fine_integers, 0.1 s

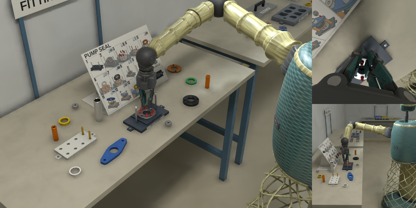R 689 -329 59, 0 -1 -100, -98 20 0, 15. Base. Camera 632 1157 1112, 1 -81 -58, -100 -1 0
68907,-32858,5911,19826,-24302,51,1543,0,0,0

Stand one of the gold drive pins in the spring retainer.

69790,-32142,7895,19820,-24308,78,1545,-1,0,2
